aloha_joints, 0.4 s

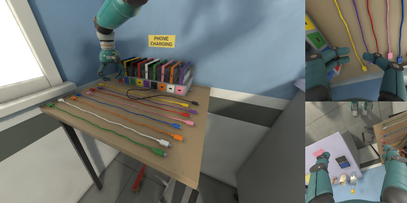R joints 117 52 -54 97 120 -115 -8, 361 -92 446, 0 0 -100, 0 100 0, 126, tips 0 -75 146, 12 74 147, -12 74 147. L joints 92 24 119 78 -87 -75 -89, 408 596 54, 0 5 -100, -100 7 0, 27, tips 0 23 129, 12 -21 131, -12 -22 131. Torso joints 477. Base. Head 46 31. Camera 171 65 254, 60 62 -52, 72 -70 0
[1.604, 0.415, 2.077, 1.357, -1.512, -1.309, -1.547, 0.22, 0.000, 0.023, 0.129, 0.012, -0.021, 0.131, -0.012, -0.022, 0.131, 2.045, 0.908, -0.939, 1.692, 2.098, -2.010, -0.135, 1.00, 0.000, -0.075, 0.146, 0.012, 0.074, 0.147, -0.012, 0.074, 0.147, 0.477, 0.000, 0.000, 0.000, 0.802, 0.542]

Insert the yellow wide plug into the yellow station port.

[1.486, 0.610, 2.066, 1.107, -1.547, -1.344, -1.109, 0.22, 0.000, 0.023, 0.129, 0.012, -0.021, 0.131, -0.012, -0.022, 0.131, 2.045, 0.907, -0.939, 1.691, 2.098, -2.010, -0.135, 1.00, 0.000, -0.075, 0.146, 0.012, 0.074, 0.147, -0.012, 0.074, 0.147, 0.478, 0.000, 0.000, 0.000, 0.799, 0.541]
